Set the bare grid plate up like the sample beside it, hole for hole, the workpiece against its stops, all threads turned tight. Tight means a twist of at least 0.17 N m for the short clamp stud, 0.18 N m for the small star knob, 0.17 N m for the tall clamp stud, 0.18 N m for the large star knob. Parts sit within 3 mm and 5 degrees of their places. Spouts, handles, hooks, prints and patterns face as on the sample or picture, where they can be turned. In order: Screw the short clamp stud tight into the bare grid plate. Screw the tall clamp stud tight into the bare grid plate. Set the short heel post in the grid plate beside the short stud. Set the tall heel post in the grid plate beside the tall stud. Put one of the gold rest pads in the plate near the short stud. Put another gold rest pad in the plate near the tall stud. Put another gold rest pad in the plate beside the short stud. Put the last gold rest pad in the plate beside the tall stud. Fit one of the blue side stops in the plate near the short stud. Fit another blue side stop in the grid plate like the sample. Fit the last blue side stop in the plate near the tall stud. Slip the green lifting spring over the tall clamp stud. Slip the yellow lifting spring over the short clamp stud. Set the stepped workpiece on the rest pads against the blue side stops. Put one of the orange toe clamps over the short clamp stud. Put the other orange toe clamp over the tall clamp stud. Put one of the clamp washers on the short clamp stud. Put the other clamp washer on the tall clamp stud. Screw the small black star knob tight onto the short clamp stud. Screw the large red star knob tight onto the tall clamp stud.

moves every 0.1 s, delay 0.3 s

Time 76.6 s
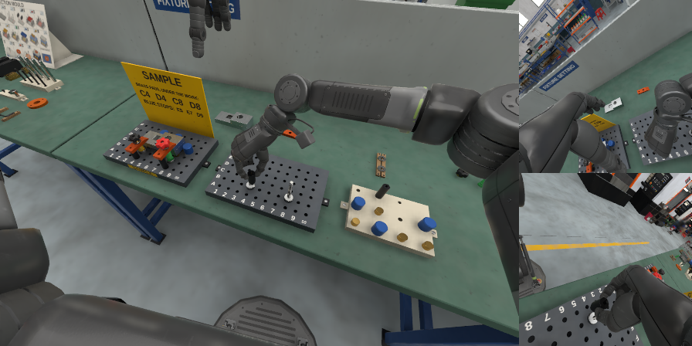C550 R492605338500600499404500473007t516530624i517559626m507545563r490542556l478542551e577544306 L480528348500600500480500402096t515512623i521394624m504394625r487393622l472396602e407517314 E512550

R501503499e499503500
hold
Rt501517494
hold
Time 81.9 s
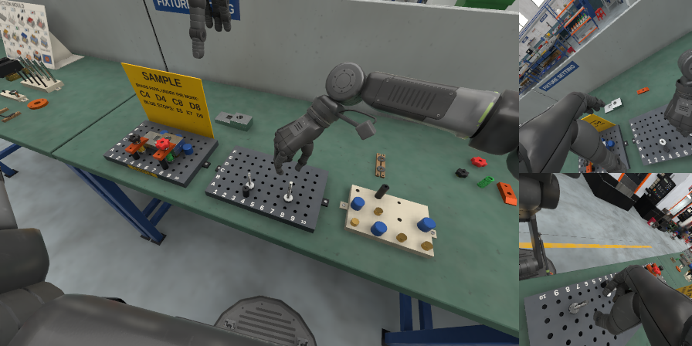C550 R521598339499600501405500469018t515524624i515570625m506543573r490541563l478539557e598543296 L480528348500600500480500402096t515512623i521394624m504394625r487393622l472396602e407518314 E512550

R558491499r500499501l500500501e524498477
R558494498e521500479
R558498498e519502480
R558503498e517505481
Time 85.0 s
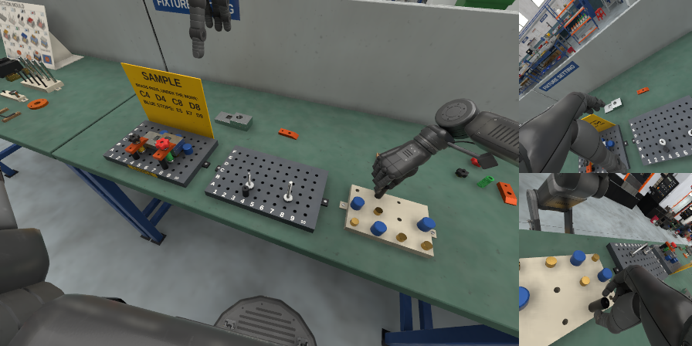C550 R587619339500600500405500469013t515527624i515567625m506543574r490540566l478539559e620554277 L480528348500600500480500402096t515512623i521394624m504394625r487393622l472396602e407518314 E512550

Rt500499500i501495500
Rt500505498i501494498m500500499
Rt501512496i502488496m500500497r500500497l501500498
R500498499t501519494i502485494
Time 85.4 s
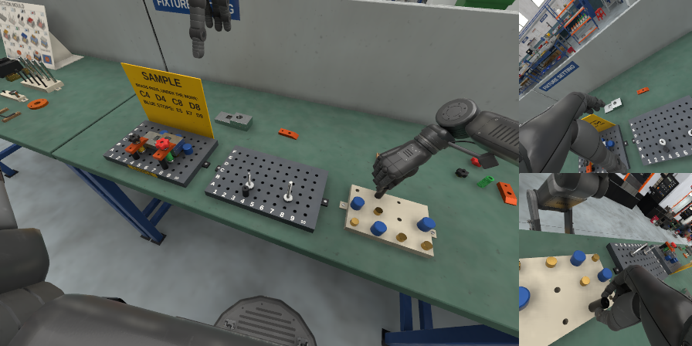C550 R587619338500600500405500469008t515530625i515563626m506543574r490540566l478539559e620554277 L480528348500600500480500402096t515512623i521394624m504394625r487393622l472396602e407518314 E512550

R500489499m500500497l501501497
R498479499m500500497r500500497
R489472498t502517495i503485495m500500497l501500498
R478471496m500500497r500500497l500500498
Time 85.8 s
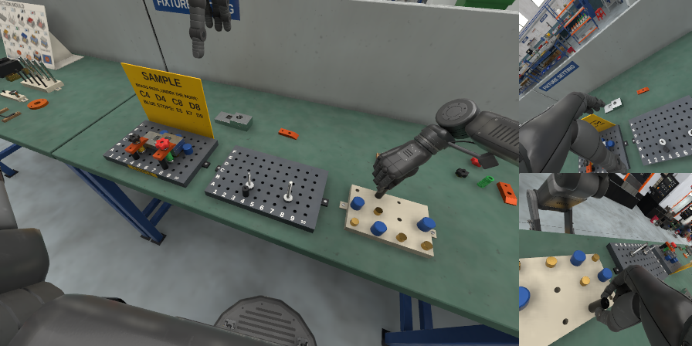C550 R587619338500600500405500469006t515531624i516560625m506543572r490540564l479539558e620554277 L480528348500600500480500402096t515512623i521394624m504394625r487393622l472396602e407518314 E512550

R463475494e499489501
R452479493i502484494m500500497r500501497l500500498e496488505
R444484491e494491507
R442487491m500500497r500501497l500501498e492492509
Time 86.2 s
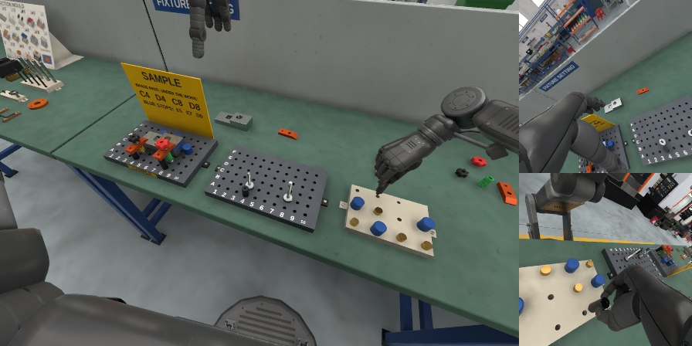C550 R583610338500600500405500469005t515532624i516561625m506543569r490540561l479540555e620551276 L480528348500600500480500402096t515512623i521394624m504394625r487393622l472396602e406517314 E512550

R441490491e488493514
R441492491t503516495m500501497r500501498l500501498e485494517
R441494490e484496517
R441497490e481496519
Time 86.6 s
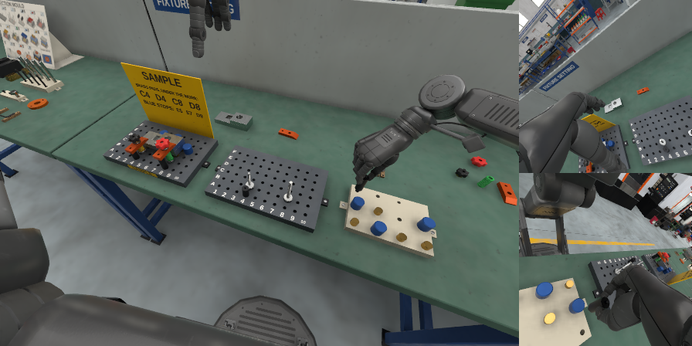C550 R563604335501600500405500469005t515532624i516561625m506544566r490541558l478540553e618547278 L480528348500600500480500402096t515512623i521394624m504394625r487393622l472396602e407517314 E512550

R442500491m500501499r500502499l500501499e478498521
R443506491e475500522
R448513491e476504520
R456518492e478506517
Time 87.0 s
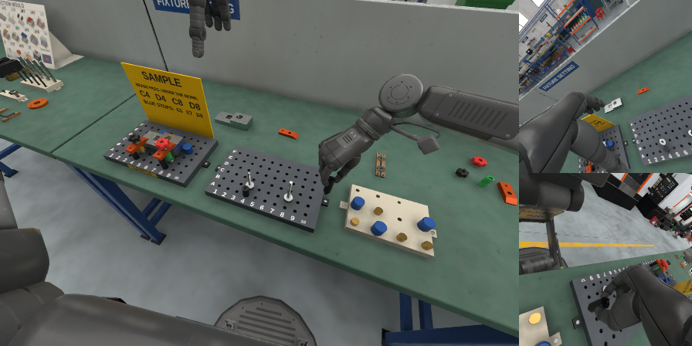C550 R540602332501600500405501469006t516532624i516561625m506545563r490542556l478541551e612544285 L480528348500600500480500402096t515512623i521394624m504394625r487393622l472396602e407517314 E512550

R472522494e484510512
R487519497e492510506
R497511499
R501505499
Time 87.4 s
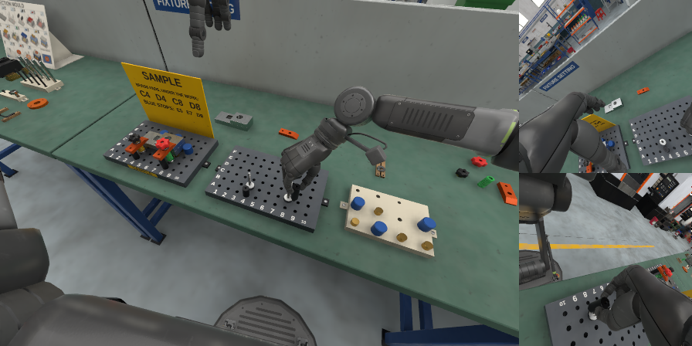C550 R520607329501600499405501469006t516532624i516561625m506545562r490543555l478542550e602545294 L480528348500600500480500402096t515512623i521394624m504394625r487393622l472396602e407517314 E512550

hold
hold
hold
hold
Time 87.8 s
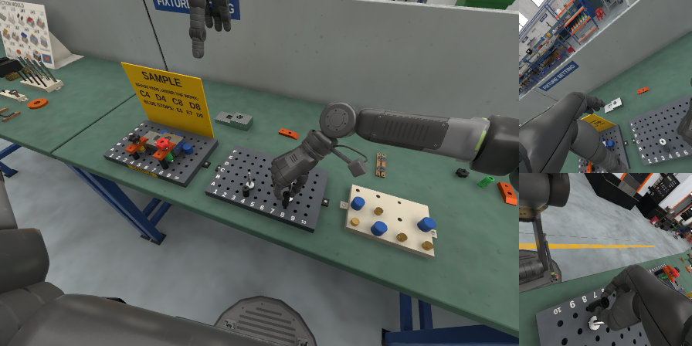C550 R516612328500600500405500469006t516532624i516561625m506545562r490543555l478542550e599548296 L480528348500600500480500402096t515512623i521394624m504394625r487393622l472396602e407517314 E512550

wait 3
R501500498
R501502498
R501503498
R501503499
R500503499
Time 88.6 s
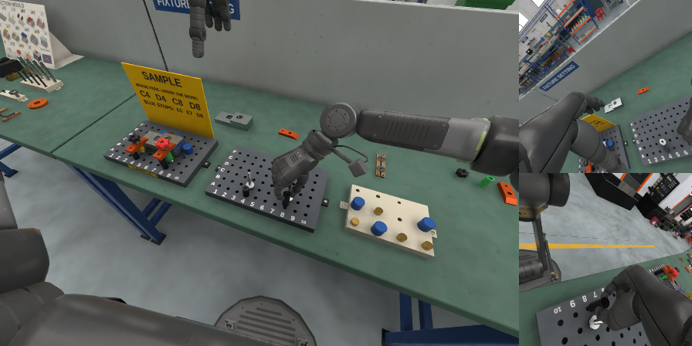C550 R517612328500600500405500469006t516532624i516561625m506545562r490543555l478542550e600548295 L480528348500600500480500402096t515512623i521394624m504394625r487393622l472396602e407517314 E512550

R500503499
R500503499
R501504499
R501505499
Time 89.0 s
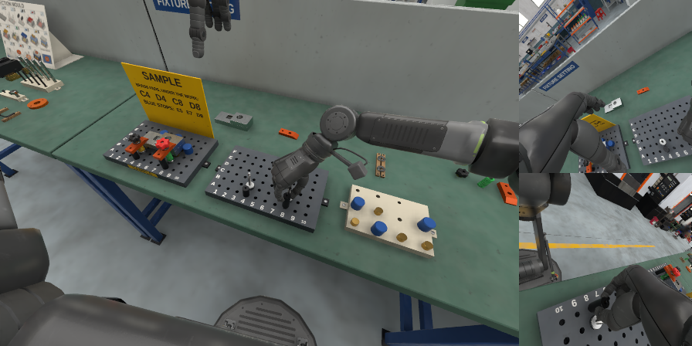C550 R517614328500600500405500469006t516532624i516561625m506545562r490543555l478542550e600549295 L480528348500600500480500402096t515512623i521394624m504394625r487393622l472396602e407517314 E512550

R500506499
R500504499
hold
R501500499
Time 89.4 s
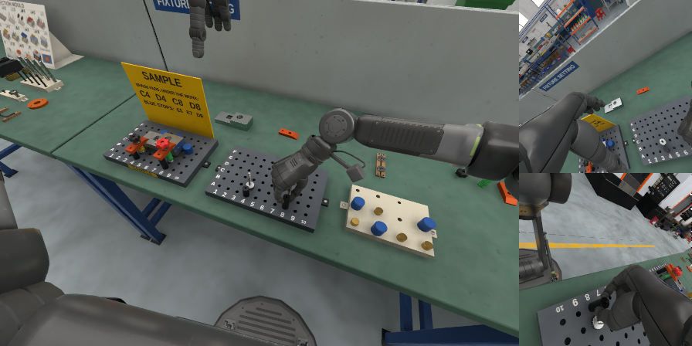C550 R517616328500600500405500469006t516532624i516561625m506545562r490543555l478542550e600551296 L480528348500600500480500402096t515512623i521394624m504394625r487393622l472396602e407517314 E512550

hold
hold
Rt500510497i501491497
Rt500502500i500498500
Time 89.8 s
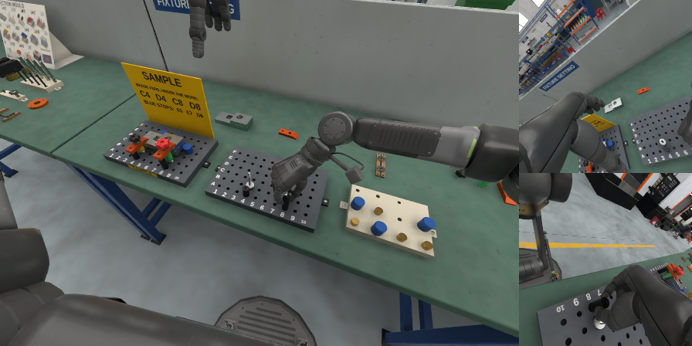C550 R517617328500600500405500469006t516532624i516561625m506545562r490543555l478542550e599551296 L480528348500600500480500402096t515512623i521394624m504394625r487393622l472396602e407517314 E512550

Rt500499500i500501500
R500499499t500498500i500501500
R500491499t500498500i500502500
R501482498t500498500i500502500
R507475497t500495500i500506500m500499503r500498502l501499502e507486495
R514476495t499496500m500500504r500499504l500499503e512485491
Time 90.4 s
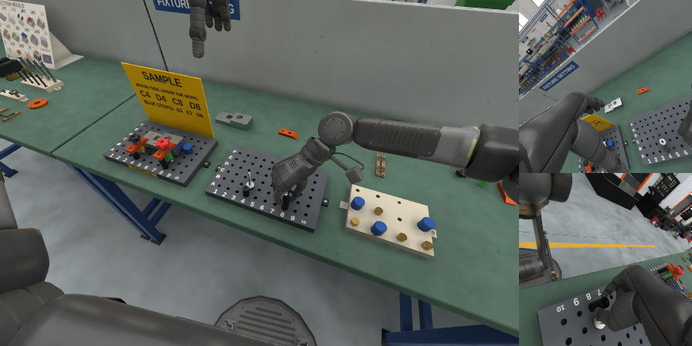C550 R517617328500600500405500469010t516529624i516563626m506545562r490543555l478542550e599551296 L480528349500600500480500402096t515512623i521394624m504394625r487393622l472396602e407518314 E512550

R528482493i499504500m500498508r500498507l501498506e521489484
R540490489m500498508l500499503e530497476
R550497487t499499500m500499507r500499503l500499502e535502470
R553502486r500500502l501498503e534501467
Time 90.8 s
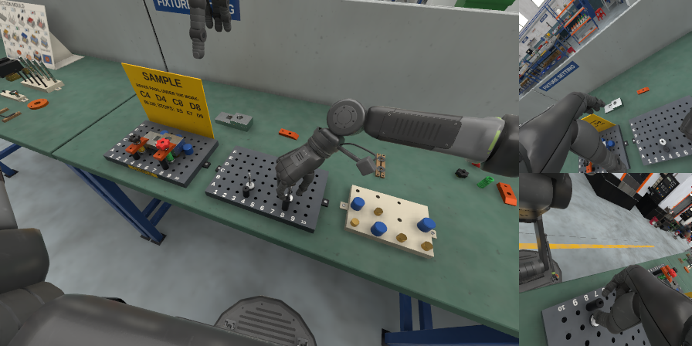C550 R520609327500600500405500469016t516525624i516568626m506545565r490542558l478541553e602547294 L480528348500600500480500402096t515512623i521394624m504394625r487393622l472396602e407518314 E512550

R553508486500500500500r500500502l501499504
R552510487l501499503
R550518486m500500501r500500502
R546521488l500500501e520509471
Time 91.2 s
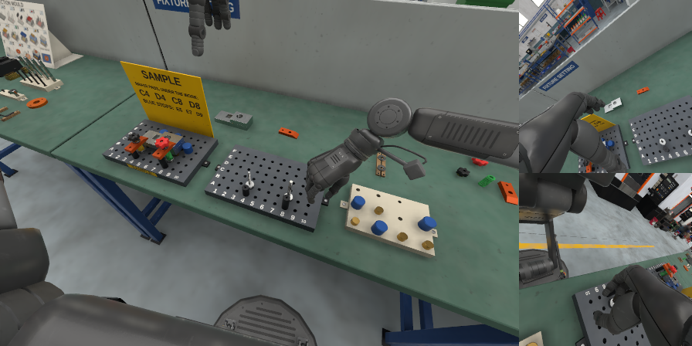C550 R539608323500600500405500469017t515524624i515569626m506543573r490541563l479539557e614546283 L480528348500600500480500402096t515512623i521394624m504394625r487393622l472396602e407518314 E512550

R536527490r500499501e514510478
R526531493r500499501e507511488
R513528496
R504522499
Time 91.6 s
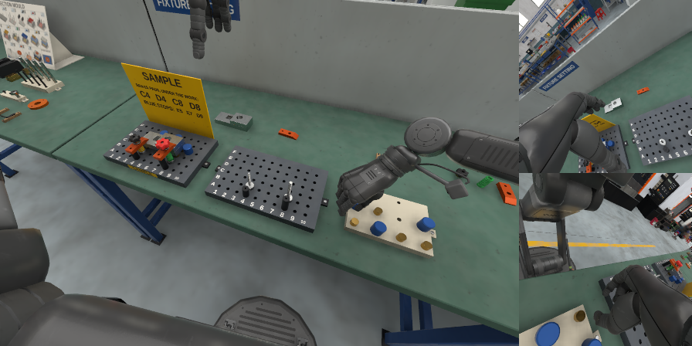C550 R558616318500600500405500469017t515524624i515569626m507543574r490541565l479539559e624550271 L480528349500600500480500402096t515512623i521394624m504394625r487393622l472396602e407518314 E512550

R499512500
hold
hold
hold
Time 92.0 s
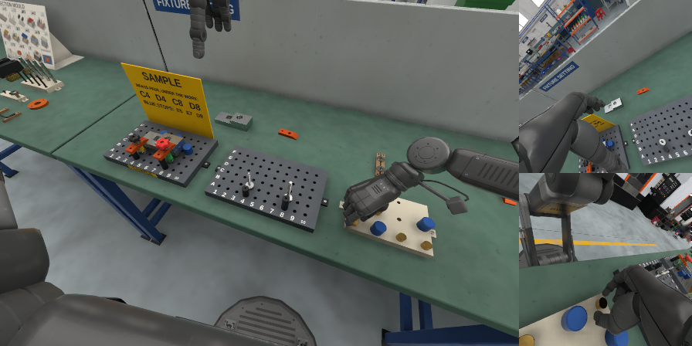C550 R563626317500600500405500469017t515524624i515569626m507543574r490540566l479539560e626554268 L480528349500600500480500402096t515512623i521394624m504394625r487393622l472396602e407518314 E512550

Ri500501500
hold
hold
R498498499
hold
R499499499
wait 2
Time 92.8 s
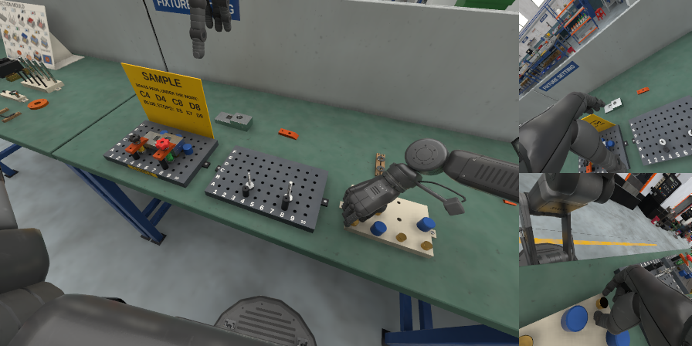C550 R563627317500600500405500469017t515524624i515570626m507543574r490540566l479539560e625555268 L480528349500600500480500402096t515512623i521394624m504394625r487393622l472396602e407518314 E512550

Rt500505500i500494500
hold
R500499499t500505500i500494500
Rt500504500i500494500
Rt500504500i501494500
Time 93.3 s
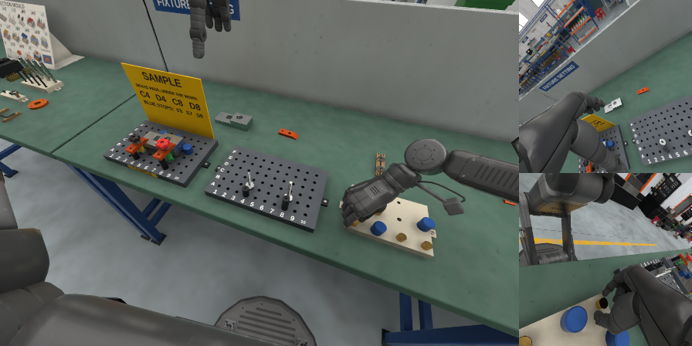C550 R563627317500600500405500469014t515526624i515568626m507543574r490540566l479539560e625555268 L480528349500600500480500402096t515512623i521394624m504394625r487393622l472396602e407518314 E512550

Rt500504500i501493500
Rt500503499i501495498
Rt501510497i501489496m500500498r500501498l500501498
Rt502517494i503484493m500500497r500500497l501500497
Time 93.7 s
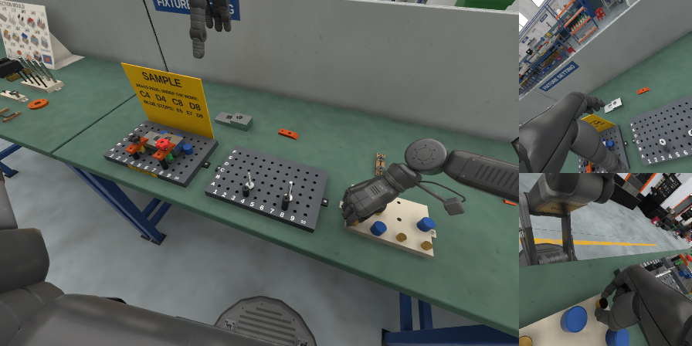C550 R563627317500600500405500469008t515530625i515562626m507543574r490540566l479539560e625555268 L480528349500600500480500402096t515512623i521394624m504394625r487393622l472396602e407518314 E512550

Rt502518494i503484494
Rt502518494i503483494m500500497r500500497l501501497
Rm500500497r500500497l501500497
Rm500500497
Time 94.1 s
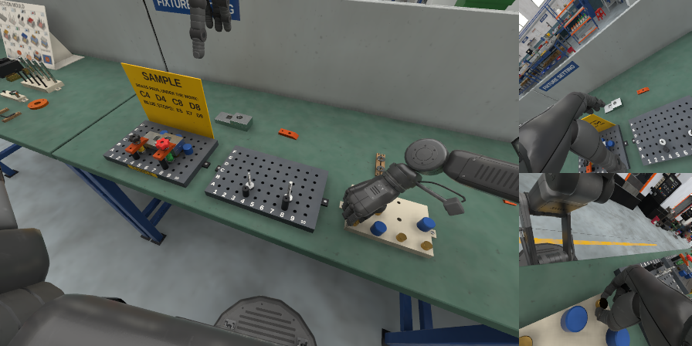C550 R563627317500600500405500469006t515531624i516560625m507543572r491540564l479539558e625555268 L480528349500600500480500402096t515512623i521394624m504394625r487393622l472396602e407518314 E512550

Rm500500497r499500497l500500498
hold
Rm500500497r500501497l500500498
hold
Rm500500497r500501498l500501498
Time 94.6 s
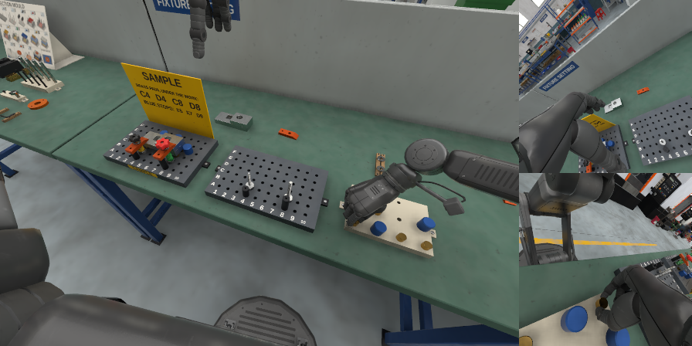C550 R563627317500600500405500469006t515532624i516561626m507544568r490540560l479539554e625555268 L480528349500600500480500402096t515512623i521394624m504394625r487393622l472396602e407518314 E512550

R500493499
R500484499
R496471501500501500500t503517495m500501498r500501499l500501499
R490461505500502500500e498483504
R479458512500502500500e493481512
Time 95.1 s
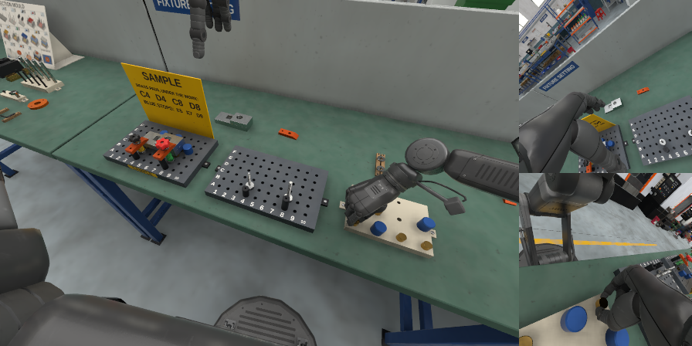C550 R563626317500600500405500469006t515532624i516561626m507544564r490541557l479540552e625555268 L480528349500600500480500402096t515512623i521394624m504394625r487393622l472396602e407518314 E512550

R467462520500503500500r499502499l500501500e484483525
R457470527500503500500e477487533
R453479530500503500500e470490539
R451484531500503500500e466494539
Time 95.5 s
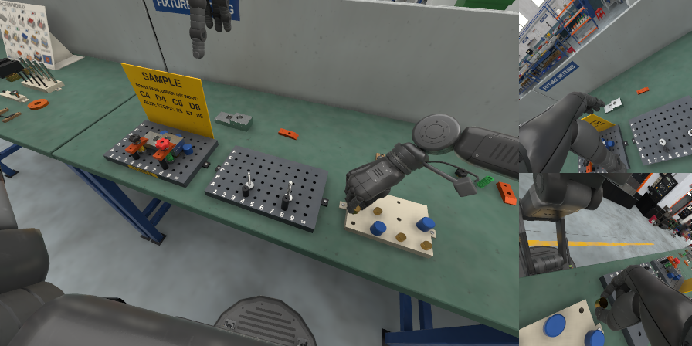C550 R559613320500600500404500471006t515532624i516561626m507545563r490542556l478541551e625549269 L480528349500600500480500402096t515512623i521394624m504394625r487393622l472396602e406518315 E512550

R450490531500503500500e463497538
R449493532501504500500e460498536
R450499531501504500500e457499534
R451500532e454500531
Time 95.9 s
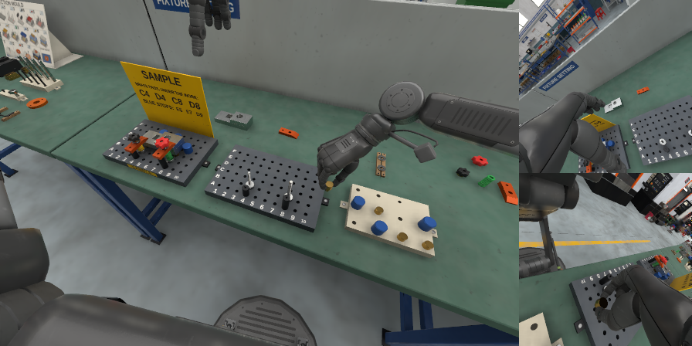C550 R540603332500600500403500475006t516532624i516561626m507545563r490543556l478542551e614545283 L480528349500600500480500402096t515512623i521394624m504394625r487393622l472396602e407518314 E512550

R451504532501503501500
R452511531500503500500
R453516530500504500500
R457522527501503500500e449517518
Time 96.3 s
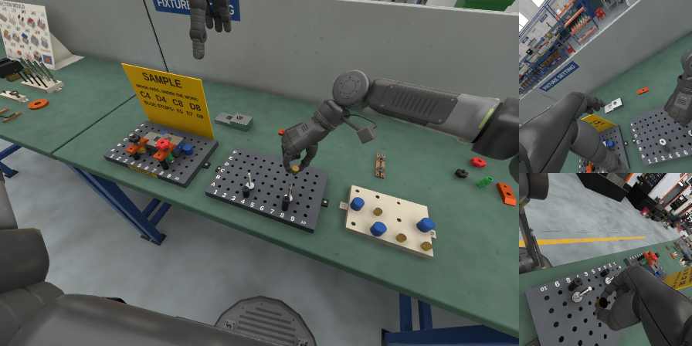C550 R520604345500600500402500479006t516532624i516561626m507545563r490543556l478542551e597545297 L480529349500600500480500402096t515512623i521394624m504394625r487393622l472396602e407518314 E512550

R464529523501503500500e454521512
R477531515501503500500e467521507
R488526508e479517503
R498518503
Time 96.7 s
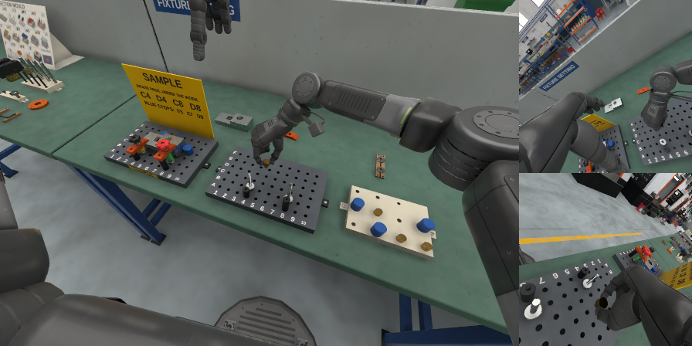C550 R502611357500600499401500483006t516532624i516561626m507545563r490543556l478542551e577550306 L480529348500600500480500402096t515512623i521394624m504394625r487393622l472396602e407517314 E512550

R501509500
hold
hold
hold
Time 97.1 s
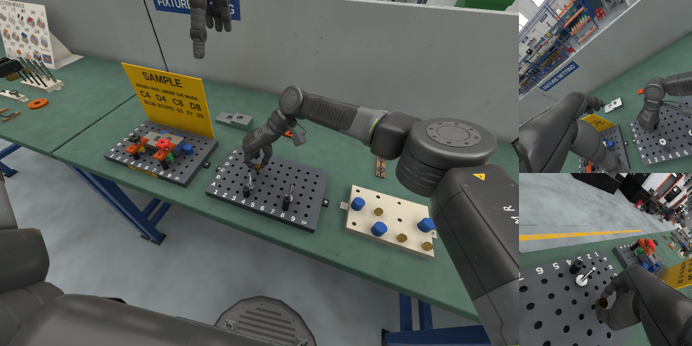C550 R497620360500600499401500486006t516532624i516561626m507545563r490543556l478542551e567557308 L481528348500600500480500402096t515512623i521394624m504394625r487393622l472396602e407517314 E512550

hold
hold
R502498498
R503498498
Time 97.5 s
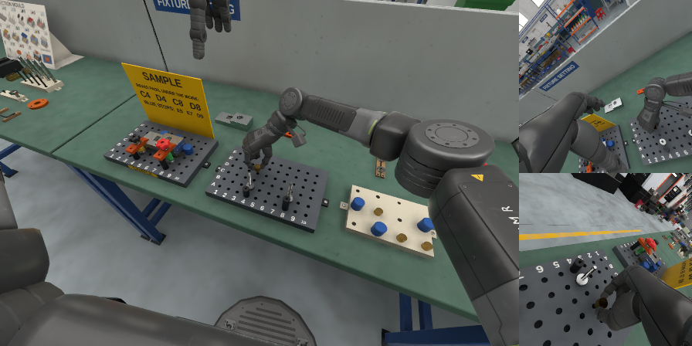C550 R497621360500600500401500486006t516532624i516561626m507545563r490543556l478542551e567557308 L480528348500600500480500402096t515512623i521394624m504394625r487393622l472396602e407518314 E512550

hold
hold
hold
R500499499
R500501498t504517494
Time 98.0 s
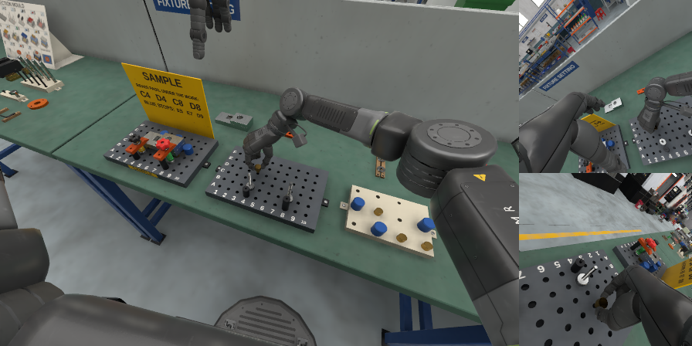C550 R498620360500600500401500486006t516532624i516561626m507545563r490543556l478542551e568557308 L480528348500600500480500402096t515512623i521394624m504394625r487393622l472396602e407518314 E512550

R499503498
R500504498
R500504499
R501503499
R500503499
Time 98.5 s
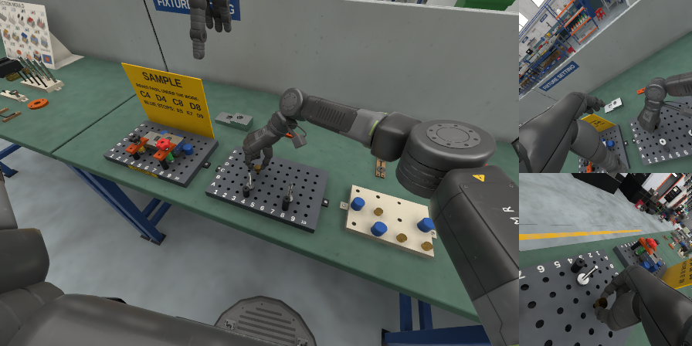C550 R497621360500600500401500486006t517532624i516561626m507545563r490543556l478542551e568558308 L480528348500600500480500402096t515512623i521394624m504394625r487393622l472396602e407518314 E512550

R500504499t500517495
R500505499
R501505498
R501505498
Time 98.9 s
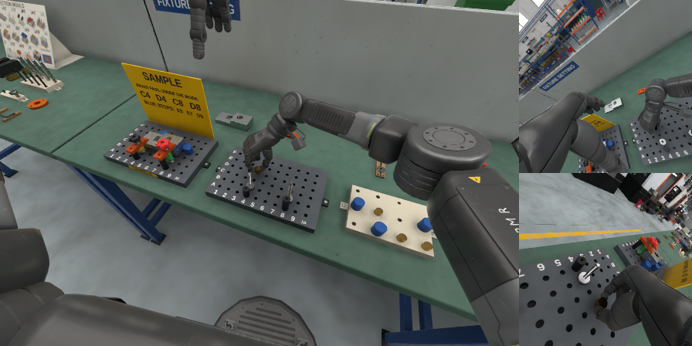C550 R497623360500600500401500486006t518532624i516561626m507545563r490543556l478542551e567559308 L480528348500600500480500402096t515512623i521394624m504394625r487393622l472396602e407518314 E512550

hold
hold
Rt502515495i502485495
Rt501506498i501494498
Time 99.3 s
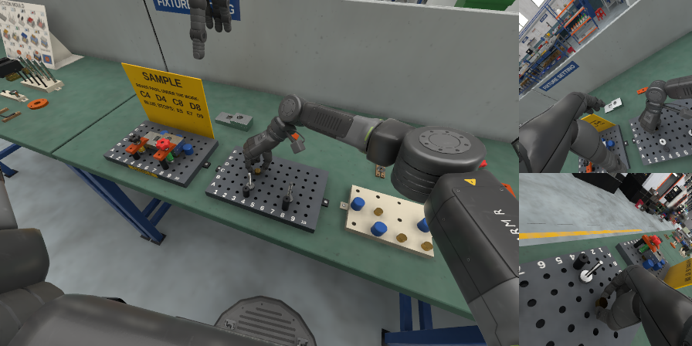C550 R497625360500600500401500486006t516532624i516561626m507545563r490543556l478542551e567560307 L480528348500600500480500402096t515512623i521394624m504394625r487393622l472396602e407518314 E512550

Rt500499500i500501500
R501498499t500499500
R502491498t500499500i500502500
R505482497t500498500i500502500
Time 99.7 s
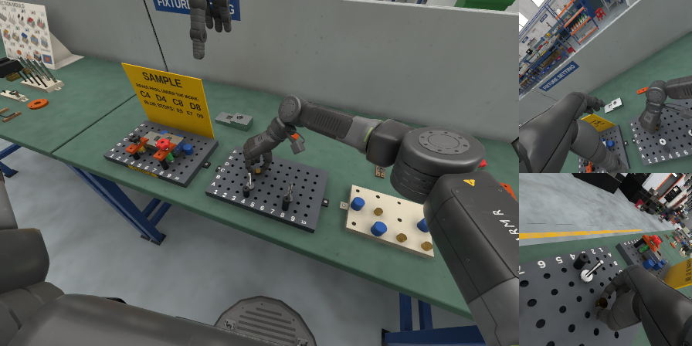C550 R497626360500600500401500486007t517531624i516561626m507545563r490543556l478542551e566561308 L480528348500600500480500402096t515512623i521394624m504394625r487393622l472396602e407518314 E512550

R517477492t500496500i500505500m500500501e523483497
R530479487t499495500i499507500m500499505r500499502l500500503e536482493
R543482482m500499506r500498506l501498505e548485487
R550484478t499498500i499503500m500500507r500498504l501497506e551486483
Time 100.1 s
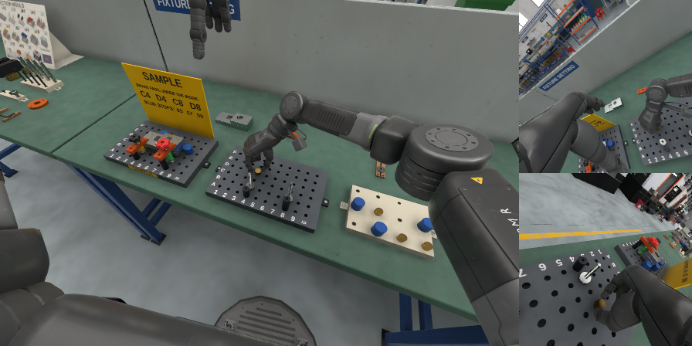C550 R498622359500600500401500486010t516529624i516563626m507545563r490543556l478542551e568559307 L480528348500600500480500402096t515512623i521394624m504394625r487393622l472396602e407518314 E512550

R554486477m499500506r500498506l501498503e552487478
R554488477m500500502r500499505l500500502
R553490477m500500502r500499505l500500502
R553491477m500500502r500500502e544495470
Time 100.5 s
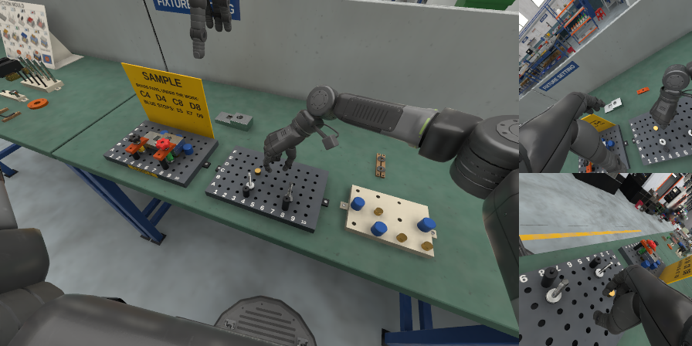C550 R515615353500600500401500486017t516524624i515570626m507544569r490541561l478540556e585552303 L481528348500600500480500402096t515512623i521394624m504394625r487393622l472396602e407518314 E512550

R554493476r500500501e540495470
R554495476m500500502l501500501e538498467
R554496477e535499465
R553499477500500500500m500500501e532500464
